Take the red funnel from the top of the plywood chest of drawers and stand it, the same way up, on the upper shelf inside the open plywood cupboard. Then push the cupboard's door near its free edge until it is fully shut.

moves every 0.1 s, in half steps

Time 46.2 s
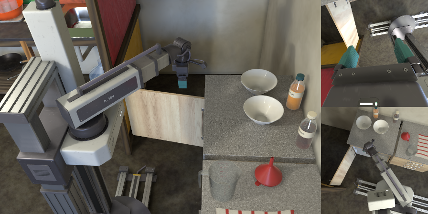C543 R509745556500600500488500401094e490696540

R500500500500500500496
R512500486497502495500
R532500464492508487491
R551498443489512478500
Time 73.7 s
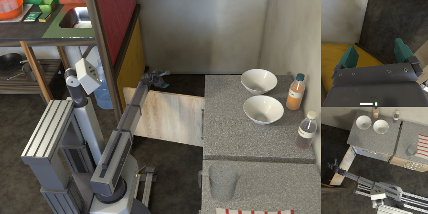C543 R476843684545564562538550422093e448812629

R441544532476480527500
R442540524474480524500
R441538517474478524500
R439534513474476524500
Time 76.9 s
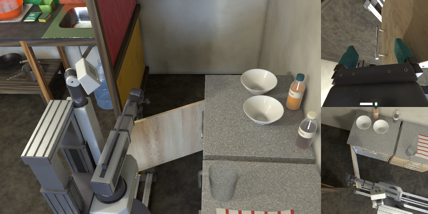C543 R427858609476596489573510432093e434811587

R541500391493494495500
R546500394493494495500
R550500396493492495500
R558500399493492495500
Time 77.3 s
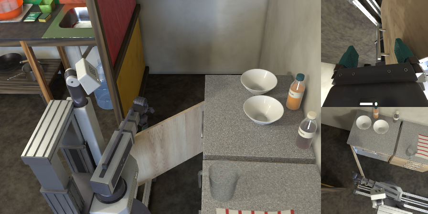C543 R437859584480596482577504436093e439812568

R562500398493492493500
R565500403493492493500
R569500407495492493500
R574500410495492493500
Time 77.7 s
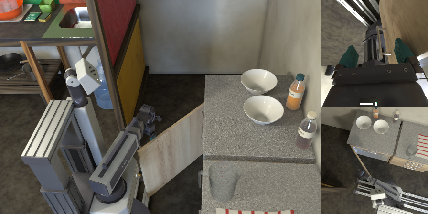C543 R450859563485596478580499441093e447812551

R578500411495492491500
R579500417498492490500
R583500421498492490500
R581500429498492490500
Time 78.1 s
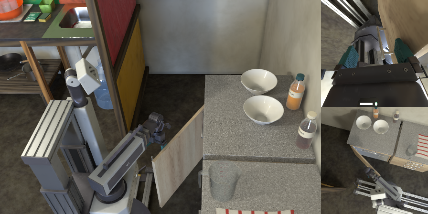C543 R466859545491597476583494445093e456812537

R581500435500492490500
R577500443500492490500
R576500449500494490500
R573500456500494490500
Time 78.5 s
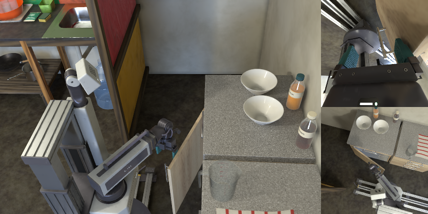C543 R480859534497597476586490449093e465812527

R570500462501494490500
R566500465501494490500
R563500469501494490500
R561500473501494490500
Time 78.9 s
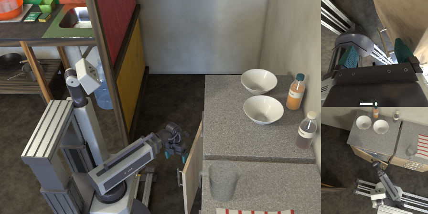C543 R495859526505597477587485453093e473812521

R558500476501494492500
R556500480501494492500
R553500484503494492500
R549500485503496492500
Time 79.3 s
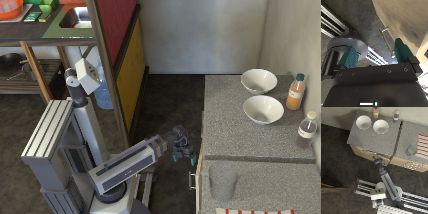C543 R506859521510597479588481456093e480812517

R546500487501496492500
R544498488501496492500
R542498488503496492500
R538498490503496494500
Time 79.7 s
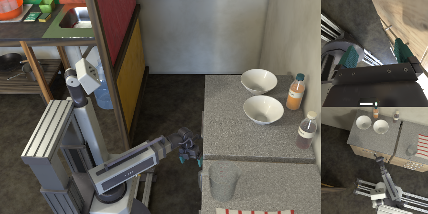C543 R515859518516597482588478458093e486812515

R532500491501496494500
R519500495501498496500
hold
hold
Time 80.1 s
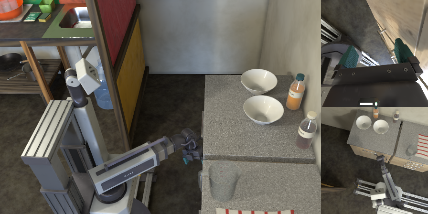C543 R519859517518597483588476460093e489812514

hold
R504500501
R508500499
R510500500
R510500500
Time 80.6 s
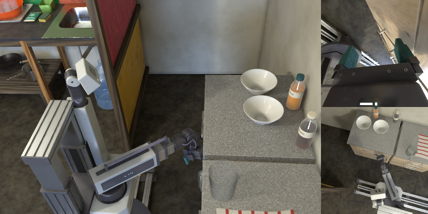C543 R521859517518597483588476460093e490812514

R512500498
R512500498
R500500500
hold
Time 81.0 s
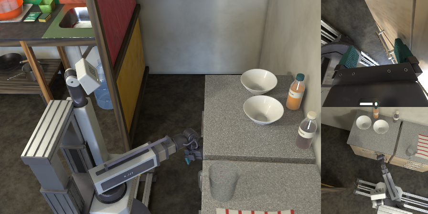C543 R522859517518597483588476460093e491812514

hold
hold
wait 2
R495500503
R475500520
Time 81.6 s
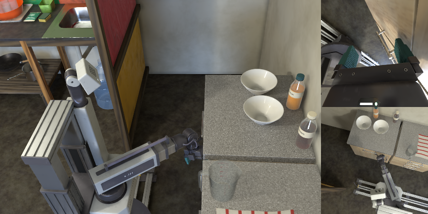C543 R521859518518597483588476460093e491812514

R447500541
R429500556
R422500561
R422500561
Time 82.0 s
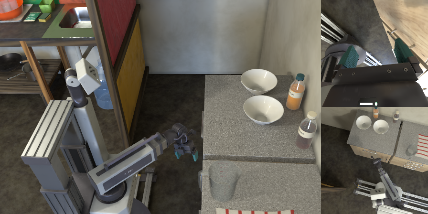C543 R506859529519597482588475460093e479812521

R429500554
R456500534
hold
hold
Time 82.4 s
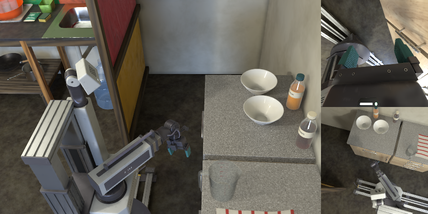C543 R499859535519597482588476460093e471812527

R500500500
hold
hold
hold
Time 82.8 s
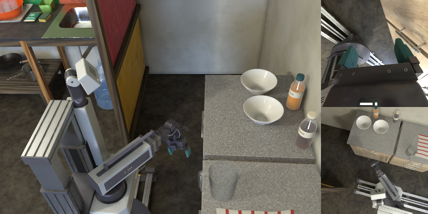C543 R499859535518597482588476460093e471812526

hold
hold
hold
hold
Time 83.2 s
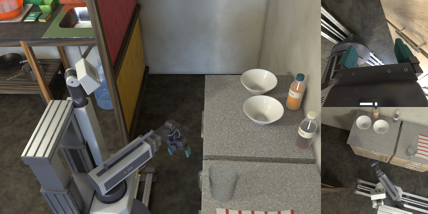C543 R499859535518597483588476460093e471812526

done
